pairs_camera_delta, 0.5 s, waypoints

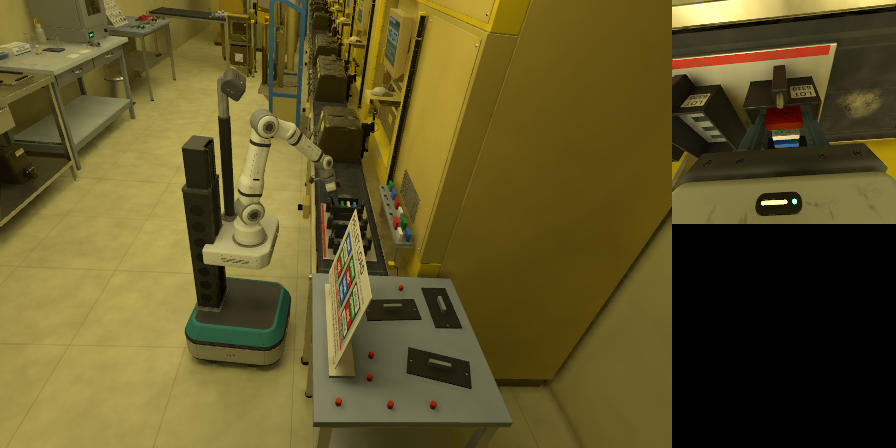R 2 -118 1968, 27 78 56, -6 -57 82, 50. Base. Camera 1048, 10 -82 -56

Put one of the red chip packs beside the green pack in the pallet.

position x=-1 y=+8 z=+4 grip=-10 | base forward=+0 left=+0 turn_left=+0.0
